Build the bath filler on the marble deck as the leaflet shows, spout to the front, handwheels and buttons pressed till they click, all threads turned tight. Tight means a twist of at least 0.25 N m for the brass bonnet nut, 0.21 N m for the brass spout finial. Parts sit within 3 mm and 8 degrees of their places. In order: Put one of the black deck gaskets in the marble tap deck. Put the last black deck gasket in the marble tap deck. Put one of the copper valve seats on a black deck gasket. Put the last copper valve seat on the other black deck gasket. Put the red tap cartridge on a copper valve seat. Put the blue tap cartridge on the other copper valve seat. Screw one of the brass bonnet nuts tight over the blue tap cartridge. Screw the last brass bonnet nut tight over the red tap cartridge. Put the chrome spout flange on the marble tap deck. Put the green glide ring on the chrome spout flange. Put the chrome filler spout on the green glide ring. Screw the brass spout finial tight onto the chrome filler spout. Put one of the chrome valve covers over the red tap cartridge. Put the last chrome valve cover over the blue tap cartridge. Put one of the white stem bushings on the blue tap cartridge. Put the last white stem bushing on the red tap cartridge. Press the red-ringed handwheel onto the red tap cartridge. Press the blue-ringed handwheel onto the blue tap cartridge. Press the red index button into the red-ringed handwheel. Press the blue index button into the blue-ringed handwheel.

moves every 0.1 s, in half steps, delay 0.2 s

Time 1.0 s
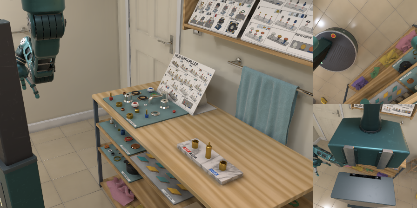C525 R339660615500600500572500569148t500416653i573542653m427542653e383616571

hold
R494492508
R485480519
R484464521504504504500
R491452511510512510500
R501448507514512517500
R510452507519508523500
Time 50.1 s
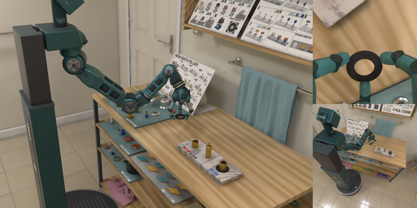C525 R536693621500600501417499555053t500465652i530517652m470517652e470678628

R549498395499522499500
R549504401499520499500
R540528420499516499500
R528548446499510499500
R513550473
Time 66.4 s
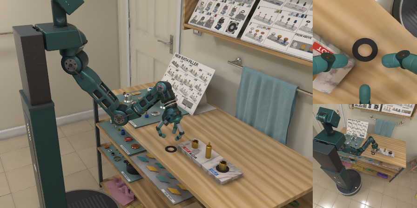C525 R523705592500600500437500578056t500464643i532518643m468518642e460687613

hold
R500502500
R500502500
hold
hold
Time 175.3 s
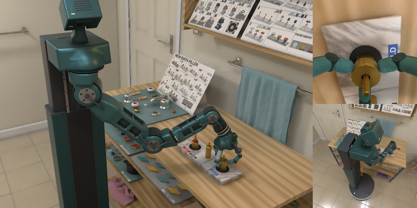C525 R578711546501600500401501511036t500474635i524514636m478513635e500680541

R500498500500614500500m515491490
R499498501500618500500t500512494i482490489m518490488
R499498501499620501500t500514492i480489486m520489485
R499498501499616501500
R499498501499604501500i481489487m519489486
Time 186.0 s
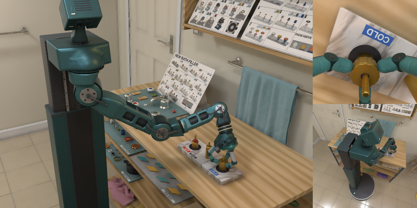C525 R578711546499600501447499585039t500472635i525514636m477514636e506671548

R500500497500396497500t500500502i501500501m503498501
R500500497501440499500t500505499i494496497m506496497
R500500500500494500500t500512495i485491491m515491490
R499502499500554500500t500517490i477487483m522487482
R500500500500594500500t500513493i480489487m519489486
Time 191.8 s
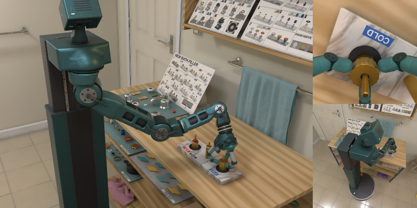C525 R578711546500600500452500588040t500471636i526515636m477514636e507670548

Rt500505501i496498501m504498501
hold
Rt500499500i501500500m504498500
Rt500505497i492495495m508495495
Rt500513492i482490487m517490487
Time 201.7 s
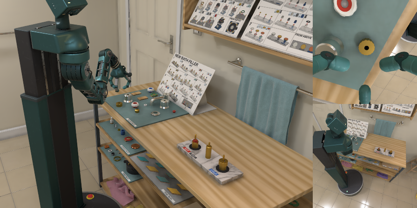C525 R446697712500600500409500459048t500467636i528516636m472516636e422681655

R499514499
hold
R500500500
hold
R500502500
R500512500
R500528500
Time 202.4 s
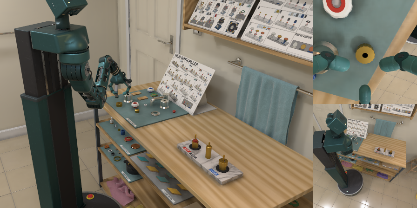C525 R446704712500600500409500460048t500467636i528516636m472516636e421685651

R501548499
R501560499500502500500
R501556499
R500542500
R500528500
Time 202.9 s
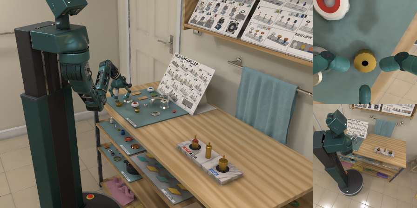C525 R446713711500600500408500460048t500467636i528516636m472516636e421688647

R500518500
R500510500
hold
hold
Rt500503500i498499500m502499500
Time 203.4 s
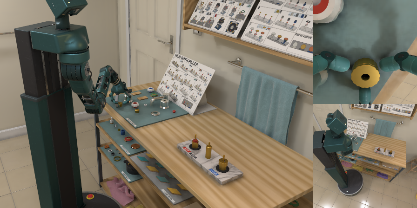C525 R446721712500600500408500460048t500467636i528516636m472516636e420690645

Rt500508500i496498500m507496500
Rt500510500m504498500
Rt500505500i496498500m504498500
Rt500498500i496498500m499500500
Rt500501498i494497497m507496497
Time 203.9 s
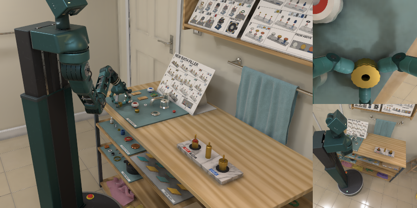C525 R446721712500600500408500460037t500475636i525514636m476514636e420690645

Rt500507496i489494493m513493493
Rt500509496i489494493
Rt500509496m512493493
hold
hold
hold
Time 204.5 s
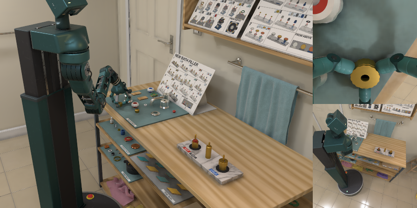C525 R446721712500600500408500460034t500475635i522513635m478513636e420690645

R500484500
R500464500
R500434500
R503412497
R520404486500502500500t500509495i488493493m513491492
R543416470499506501500t500511494i486492492m515491490
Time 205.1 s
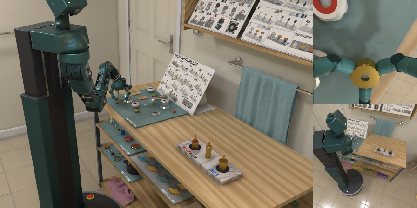C525 R446711711500600500408500460034t500475635i523513635m478513636e421688647

R569446451499510501500t500512494i485491491m516490489
R586476437499512501500i485491491m516490489
R595492429500512500500i485491491m516489489
R594496427499512499500m516489489
R590498426499514499500
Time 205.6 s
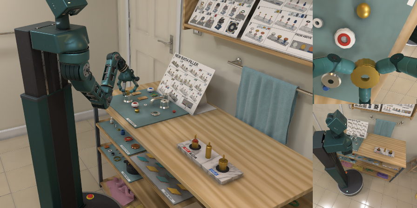C525 R461697701499600500406500467034t500475636i522513635m478513636e429684650

R588496424500516500500
R588496422500518500500
R588496422499518499500
R585496419499520499500t500512493i485491491m516489489
R583496419499520499500i485491491m516489489
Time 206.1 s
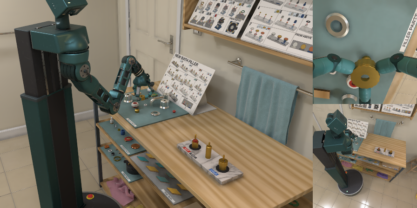C525 R484696681500600500402500480034t500475636i522513635m478513636e442687641

R580496416500520500500i485491491m516489489
R578496414500518500500i485490491m516489489
R577494410500516500500m516489489
R574496410499516499500m516489489
R573496408499518499500m516489489
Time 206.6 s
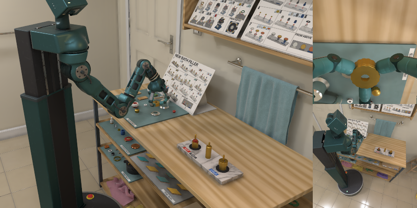C525 R506695659499600500400499497034t500475636i522513636m478513636e454687631

R572496407499518499500i485490490m516489489
R570494406499516499500i485490490m516489489
R567496405500514500500m516489489
R565496403500514500500m516489489
R563496401499514499500m516489489
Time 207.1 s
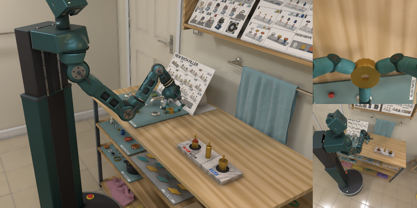C525 R524694635500600500401500512034t500475636i522513636m478513636e464684620

R562494400500512497500i485490491m516489489
R560494401500510497500i485490491m516489489
R559494400500510500500i485490491m516488489
R558496398500510500500i485490490m516488489
R553500402499508499500i485490490m516488489
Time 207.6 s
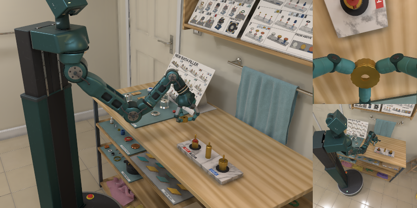C525 R541693610500600500403500523034t500475636i522513636m478513636e474680607

R545504413499506499500i485490490m516488489
R528512446i485490491m516488489
R512520478500502497500i485490491m516488489
R503516497i485490491m516488489
Ri485490490m516488488
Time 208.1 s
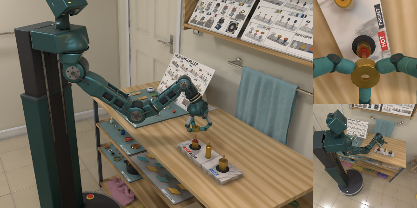C525 R552695589499600500404499528034t500475636i522513636m478513636e480673595

Ri485490490m515488488
Ri485490490m515488488
Ri485490490m515488488
Ri485490490m515488489
Ri485490491m515488489
R499500501i485490491m515488489
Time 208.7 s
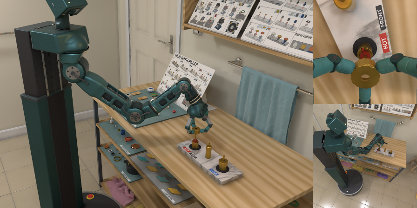C525 R552696589500600500404500528034t500475636i522513636m478513636e479675594

R499500501i485490490m515488488
Ri485490490m515488488
Ri485490490m515488489
Ri485490491m515488489
R500504500i485490491m515488489
R500512500i485490490m515487488
R500520500i485490490m515487488
R500524500i485490491m515487489
R500530500500498500500i485490491m515487489
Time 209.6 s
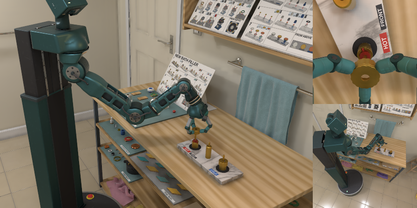C525 R552697589500600500404500528034t500475636i522513636m478513636e479675595

R500540500i485490491m515487489
R499542499500498500500i486490491m515487489
R499534499500498500500i486490491m515487489
R500522500i486490491m515487489
R500516500i486490491m515487489
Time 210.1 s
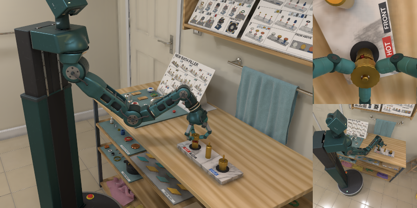C525 R552706590500600500404500527034t500475636i522513636m478513636e476679595

R500510500i486490491m515487489
Ri486490491m515487489
Ri486490491m515487489
Ri486490491m515487489
Ri486490491m515487489
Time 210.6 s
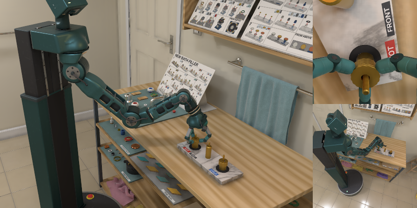C525 R552710589500600500404500527034t500475636i522513636m478513636e475680594

R499502501500524500500t500516490i481487486m520484484
R497502500500570500500t500517489i479486484m521484482
R499502501501604501500i479486484m521484482
R499502501500616503500i479486484m521484482
R499500501499618501500i479486484m521484482
R499500501499618501500i479486484m521484482
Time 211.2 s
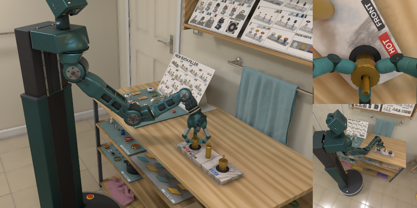C525 R552710589500600501422500563034t500475635i522513636m478513636e477678597

R499500501500614500500i479486484m521484482
R500500503500604500500i479486484m521484482
R500500503499592501500t500513492i484489489m517487487
R500500503500558503500t500505498i494496497m506495497
R500500503501516501500t500499500i500500501m500500501
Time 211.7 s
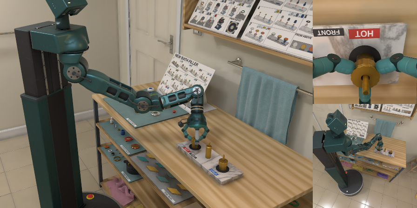C525 R552710589501600500511500599034t500475635i522513636m478513636e488661601

R501500504503464500500t500498500i501501500m499501500
R500502503500426500500t500498500i502501500m498501500
R499502501500400500500t500499499
R500500500500388500500
R500500500500384500500
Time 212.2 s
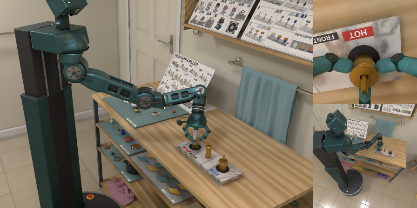C525 R552710590500600500511500599038t500472636i524514636m477513636e489660601

R499500499499384499500
R499500499501384499500
R499500499501384499500t500500501
R500500497499414499500t500501501
R500500497499458499500t500508497i490494494m510494494
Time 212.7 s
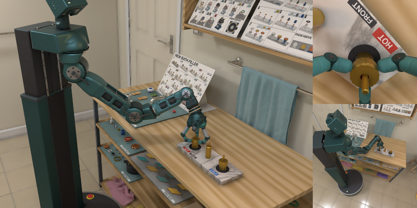C525 R552710590499600500421499562040t500472635i525514636m476514636e477677598

R500500500500518500500t500515492i481489487m519489487
R499500501501574501500t500515491i480488486m520489486
R499498501500606500500t500514492i482489488m519489487
R499498501500616500500t500515491i480488486m521488485
R499498501500618500500t500516491i479488485m521488484
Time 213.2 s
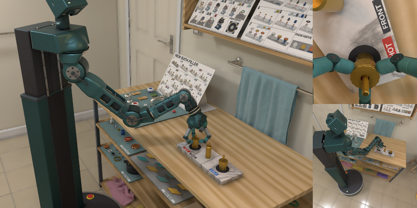C525 R552711589499600500412499548034t500475635i522513635m478513635e476679596

R499498501500620500500i480488486m521488485
R499498501499614501500t500514492i481489487m520489486
R500498503499606501500i482489488m519489487
R500498503499590501500t500509495i487492493m513492492
R500498503499554501500t500503498i496498498m504497498
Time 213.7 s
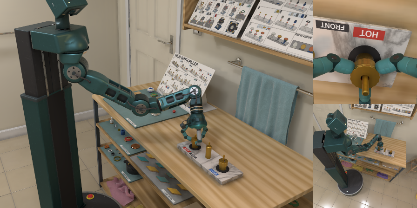C525 R552711589500600501495499600034t500475635i522513635m478513635e486665601

R500498503500510500500t500499500i501500500m499500500
R500498503500462500500t500499500
R499500501500426500500t500498500i501501500m498501500
R499500501500404500500
R499500501500392500500t500500499
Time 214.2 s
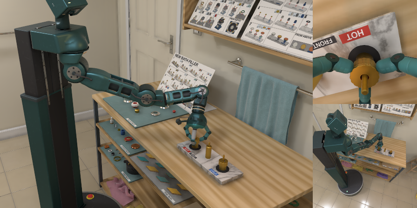C525 R552710590500600500525500597037t500472636i523514636m477513636e490656601

R499500499500386500500
R497502497500384500500
R497500497500382500500
R499500499499382499500t500501501i500500501m500500501
R501500499499414499500
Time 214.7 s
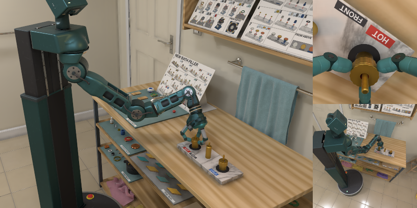C525 R552710590499600501436499577040t500471635i524514636m476514636e479675599

R501500499500460500500t500508497i491495495m510494495
R500500500503518500500t500515492i481489487m518489487
R500500500501572499500t500515491i480489486m519489486
R499498501500606500500t500511494i485491490m515492490
R499498501499618501500t500513493i483490489m517490489
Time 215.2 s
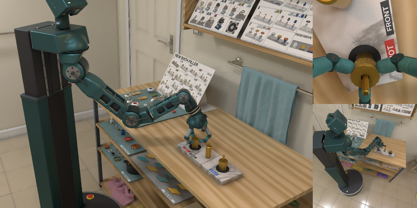C525 R552711590500600500406500533034t500474635i523513635m478512635e475680595

R499498501499620501500t500514492i481489487m518489487
R499498501499620501500t500515491i480488485m520489485
R499498501499614501500i481489486m519489486
R500498503499604501500t500514492i482489487m518490487
R500498503500590500500t500513492i482490488m517490488
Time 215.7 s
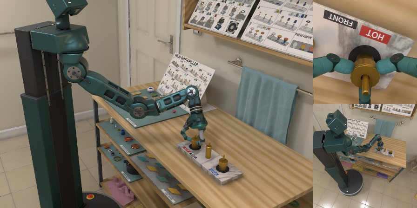C525 R552711589500600501475499597034t500475635i522513635m479512635e484669601

R497498503500554500500
Rt500512493i483490489m516491489
hold
Ri484491490
Rt500508495i488493493m511494493
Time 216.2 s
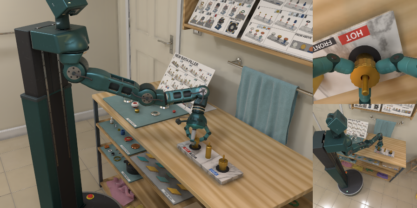C525 R552711589500600500536500593034t500475635i522513635m479512635e492653601

Rt500502499i496498499m504498499
R498498504500492500500t500499500i501500500m499500500
R500500503500460500500t500499500
R499500501500426500500t500499500i502501500m499501500
R497500500500404500500m499501500
R499500499500392500500t500500499
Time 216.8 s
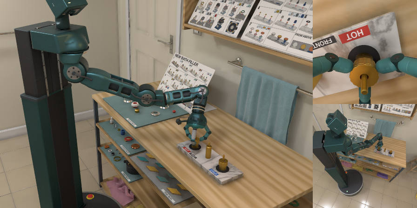C525 R552710590500600501525499597037t500472636i523513636m477513636e491656601

R499502499500386500500
R499500499499384499500
R499500499499384499500
R499500499500384500500t500501501i500500501m500500501
R499500499500412500500i497498501m503498501
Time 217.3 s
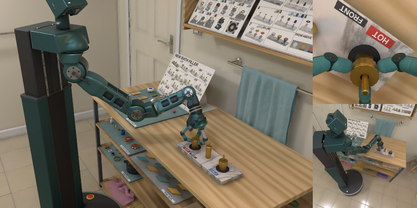C525 R552710590500600501436499577039t500471635i524514636m476514636e479675599

Rt500500501
R500502500500518500500t500505498i494497497m506497497
R500502500500572500500t500512494i486492491m514492490
R501500501500606500500t500518490i479488484m521488483
R501500501500618500500
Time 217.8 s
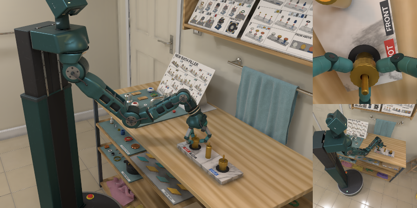C525 R551710590500600500406500533036t500472636i523513637m478513637e475680595

R500498500500620500500t500516491i481489486m520488485
R500498500499618501500t500515492i482490487m519489486
R500498500499612501500t500514492i483490488m518489487
R500498500499602501500t500513493i484491489m517490488
R500498500500588500500t500509495i489494493m512493492
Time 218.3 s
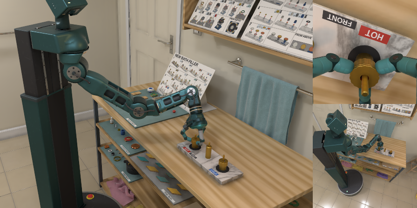C525 R552711590500600501476499597034t500474635i522513635m479512636e484669601

R500498500500554500500t500503498i496498498m504498498
R500498500500510500500t500499500i501500500m499500500
R500498500501462501500t500498500
R500500500500426500500t500498500i502501500m499501500
R497500500500404500500m499501500
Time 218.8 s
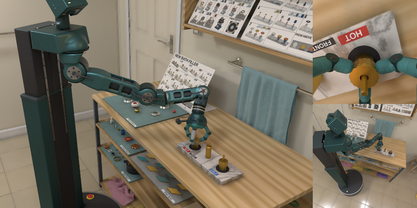C525 R552711590500600500534500594036t500473636i522513636m478513636e492653601

R497500500500390500500
R499500499500384500500
R499502499500384500500
R499502499500384500500
R499500499501384499500t500501501i500500501
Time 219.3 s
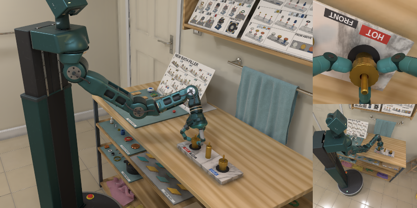C525 R552711590499600500453499588040t500471636i524514636m476514636e481673600

R501500499501412499500
R501500499501458499500t500509497i490494495m510494495
R500500500500518500500t500515492i481489487m519489488
R500500500500574500500t500516491i480488485m520489486
R500498500500606500500t500511493i485491490m515491490
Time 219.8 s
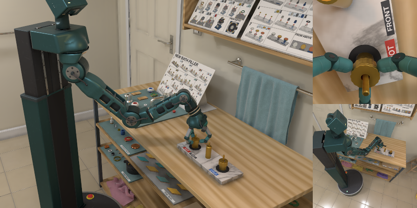C525 R552711590500600500404500527037t500473636i523514636m477513636e475680595

R499498501500616500500t500513493i483490489m517490489
R499498501499618501500t500514492i482490488m518490488
R499498501499620501500i481489487m519489487
R499498501499614501500i482490488m518490488
R499498501499604501500t500513493i484490489m517490489
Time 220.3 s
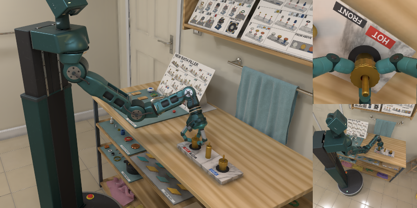C525 R552711589500600501456499590034t500474636i522513635m479512635e481673600

R500498503499588501500t500509495i488493493m512493493
R499498501499554501500t500503498i496498498m504498498
R499498501500512500500t500499500i500500501m499500500
R500498503501462501500t500499500i501501500
R500500503501426501500t500498500i502501500m499501500
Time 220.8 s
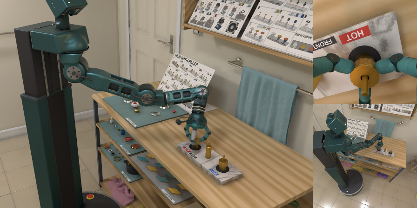C525 R552711589500600500534500594034t500474636i522513636m479512635e492653601

R499500501500404500500m499501500
R499500499500392500500
R499500499500386500500t500500499
R497502497499384499500
R497500497499384499500
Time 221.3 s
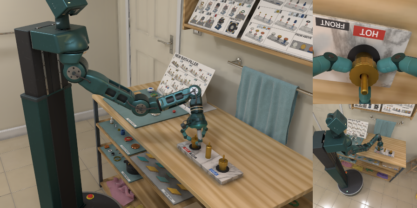C525 R552711590500600501472499596039t500471636i524514636m477513636e483669601

R499500499500384500500t500501501m500500501
R501500499500414500500t500502501i499499500
R500500497501458499500t500508497i490494495m509495495
R499500499500518500500t500514492i481489488m518489487
R499500501500574500500t500515491i480489486m520489486
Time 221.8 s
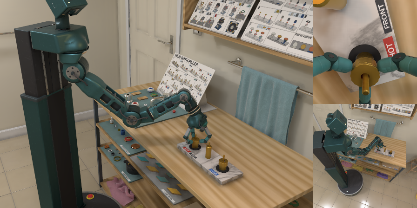C525 R552711590500600500405500531039t500472636i525514636m476514636e475680595

R499498501500608500500t500511494i485492490m515491490
R499498501500616500500t500512494i484491490m516491490
R499498501500618500500t500513493i483490488m518490488
R499498501499618501500t500514492i481489487m519489487
R499498501499614501500i482489487
